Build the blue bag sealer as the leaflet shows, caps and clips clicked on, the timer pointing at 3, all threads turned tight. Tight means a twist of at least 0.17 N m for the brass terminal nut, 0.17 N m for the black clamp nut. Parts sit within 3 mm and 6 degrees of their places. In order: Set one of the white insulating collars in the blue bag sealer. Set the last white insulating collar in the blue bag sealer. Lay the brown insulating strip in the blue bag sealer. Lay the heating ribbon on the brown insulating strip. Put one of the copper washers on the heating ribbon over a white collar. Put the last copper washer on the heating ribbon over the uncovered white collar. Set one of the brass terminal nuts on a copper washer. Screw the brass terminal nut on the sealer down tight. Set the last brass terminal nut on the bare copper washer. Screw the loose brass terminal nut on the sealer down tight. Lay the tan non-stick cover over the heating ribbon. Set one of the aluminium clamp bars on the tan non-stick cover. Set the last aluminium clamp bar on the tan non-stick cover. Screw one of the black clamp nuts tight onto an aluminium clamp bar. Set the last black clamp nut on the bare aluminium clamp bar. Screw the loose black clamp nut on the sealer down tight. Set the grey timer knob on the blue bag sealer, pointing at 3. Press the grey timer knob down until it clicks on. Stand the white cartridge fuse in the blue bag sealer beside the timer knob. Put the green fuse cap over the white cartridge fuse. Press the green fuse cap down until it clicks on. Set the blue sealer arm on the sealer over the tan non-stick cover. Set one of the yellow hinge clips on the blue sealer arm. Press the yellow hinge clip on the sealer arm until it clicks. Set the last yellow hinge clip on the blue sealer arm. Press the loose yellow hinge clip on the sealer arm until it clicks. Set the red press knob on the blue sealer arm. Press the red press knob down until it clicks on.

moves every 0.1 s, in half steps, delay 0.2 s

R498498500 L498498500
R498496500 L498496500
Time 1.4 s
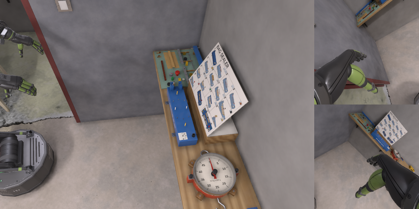C552 R344707422501600501594499533096t515488623i521606624m504606625r487607622l472604602e291692351 L312730519501600500406500467096t515512623i521394624m504394625r487393622l472396602e241713564

R498488500e500490500 L498488500e500490500
R498476500e500476500 L498476500e500476500
R498466500e500466500 L500464500e500466500
R498458500e500460500 L500458500e500460500
R498450500e500456502 L498450500e500456498
R498446500e500454504 L498448500e500456498
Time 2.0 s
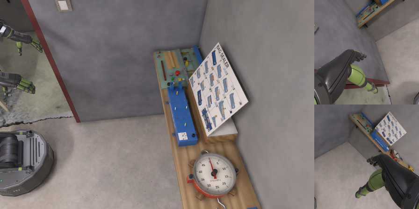C552 R344702422501600501594499533096t515488623i521606624m504606625r487607622l472604602e291687351 L312725519501600500406500467096t515512623i521394624m504394625r487393622l472396602e242708564

R498452500e500458502 L498454500e500458498
R498458500e500460500 L498458500e500460500
R498460500e500460500 L498458500e500460500
R500460500e500460498 L498460500e500462500
R498458500e500460500 L498460500e500460500
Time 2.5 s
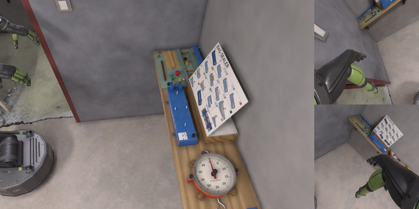C552 R344688422500600501594499533096t515488623i521606624m504606625r487607622l472604602e291673351 L312711519501600500406500467096t515512623i521394624m504394625r487393622l472396602e242694564

R498460500e500460498 L498460500e500460500
R498458500e500460498 L498458500e500460500
R498458498e500460500 L498456500e500460500
R498460498e500462500 L498458500e500460500
R496460500e500460500 L496460498e500460500
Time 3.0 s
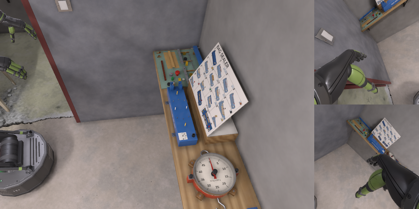C552 R344678422501600501594499533096t515488623i521606624m504606625r487607622l472604602e291664351 L312701520501600500406500467096t515512623i521394624m504394625r487393622l472396602e242685564

R496456500e500458500 L496456498e500460500
R496456500e500458500 L498458500e500460500
R498458500e500460500 L498460500e500460500
R498458500e500460500 L496458500e500460500
R498458500e500460500 L496456500e500460500
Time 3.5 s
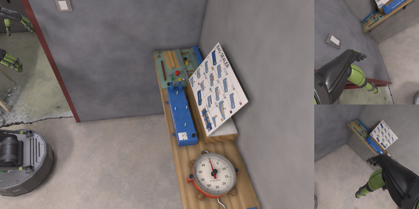C552 R344667422500600501594499533096t515488623i521606624m504606625r487607622l472604602e291653351 L312690519501600500406500467096t515512623i521394624m504394625r487393622l472396602e242674564

R496460500e500460498 L498460500e500460500
R496468498e502464496 L498468500e498464502
R498476498e502472496 L498478500e498472504
hold
hold
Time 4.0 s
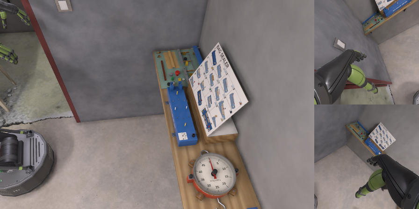C552 R344657422501600501594499533096t515488623i521606624m504606625r487607622l472604602e291641351 L312679520501600500406500467096t515512623i521394624m504394625r487393622l472396602e241662564

R496498500
L496494498
hold
hold
B503496498
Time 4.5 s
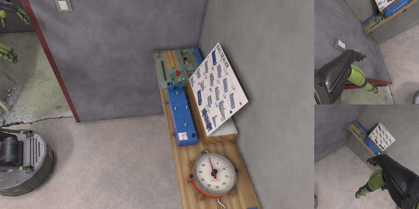C552 R344656422501600501594499533096t515488623i521606624m504606625r487607622l472604602e291641350 L312679519500600500406500467096t515512623i521394624m504394625r487393622l472396602e241662564

B510486493
B519475487
B526465481
B531458477
B535453475
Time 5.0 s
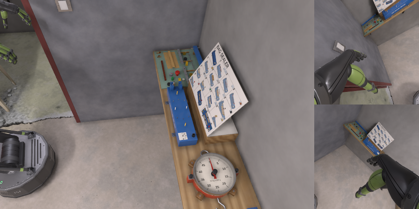C552 R347655417501600500595499531096t515488623i521606624m504606625r487607622l472604602e295641345 L317678515501600499405501469096t515512623i521394624m504394625r487393622l472396602e250661560

B536451474
B535452474
B532456476
B527463480
B521471485
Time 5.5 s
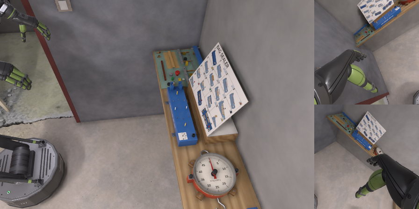C552 R374656382500600501598500521096t515488623i521606624m504606625r487607622l472604602e314641316 L355679483500600500402500479096t515512623i521394624m504394625r487393622l472396602e293661534

B513482490
B505493496
B503500499
B506501500
B511500499
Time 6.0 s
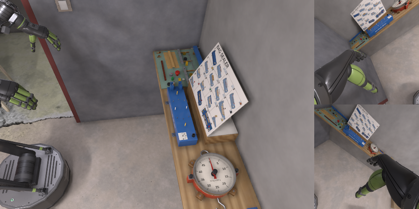C552 R383656367500600501599499517096t515488623i521606624m504606625r487607622l472604602e318640307 L367679469500600500401500483096t515512623i521394624m504394625r487393622l472396602e304662526

B517500499
B522499498
B527499497
B531499497
B534499497
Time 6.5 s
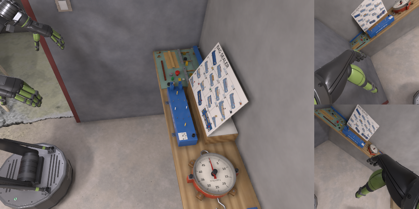C552 R388656369501600501599499517096t515488623i521606624m504606625r487607622l472604602e325641308 L373679471501600500401501483096t515512623i521394624m504394625r487393622l472396602e312661527

B538499496
B541500496
L500498500 B545500495
B548499495
B552498495
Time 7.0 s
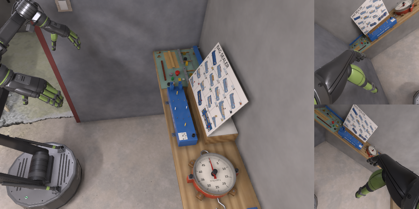C552 R407656370501600501599499515096t515488623i521606624m504606625r487607622l472604602e343641310 L394679472501600500401501485096t515512623i521394624m504394625r487393622l472396602e333661529

B554499495
B556499494
B557499494
B559499495
B560499494
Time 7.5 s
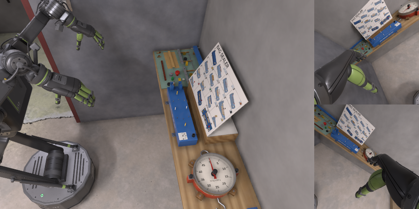C552 R435656372501600501599499513096t515488623i521606624m504606625r487607622l472604602e369641313 L424679474500600500401500487096t515512623i521394624m504394625r487393622l472396602e364661532

B560498494
B561498494
B561499494
B560499494
B559499494
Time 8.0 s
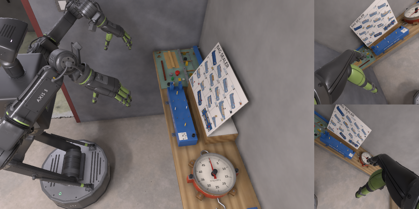C552 R470656373501600500599499511096t515488623i521606624m504606625r487607622l472604602e406641316 L461679475500600499401500489096t515512623i521394624m504394625r487393622l472396602e406661535

B558499494
B557499494
B555499495
B552499495
B549499495
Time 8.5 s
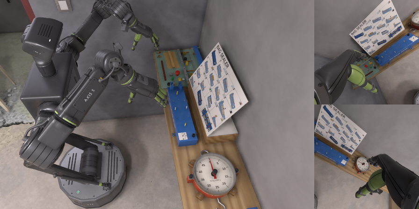C552 R501656373501600500600499508096t515488623i521606624m504606625r487607622l472604602e435641318 L494679476500600499400500491096t515512623i521394624m504394625r487393622l472396602e440661537

B546499495
B543499496
B539499496
B536499497
B532499497
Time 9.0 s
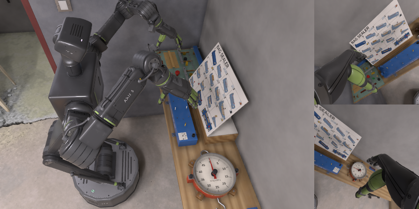C552 R526656373501600500600499507096t515488623i521606624m504606625r487607622l472604602e458641318 L521679476500600499400500493096t515512623i521394624m504394625r487393622l472396602e467661537

B527500497
B522500497
B518500498
B514500499
B509500500
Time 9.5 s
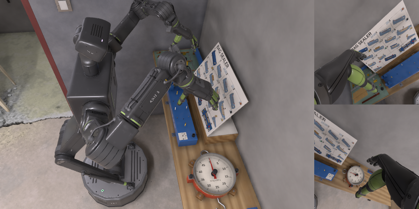C552 R541656373501600500600499506096t515488623i521606624m504606625r487607622l472604602e471641319 L537679475500600499400500494096t515512623i521394624m504394625r487393622l472396602e482661538

hold
hold
hold
hold
Li499500500m500513500r500505501
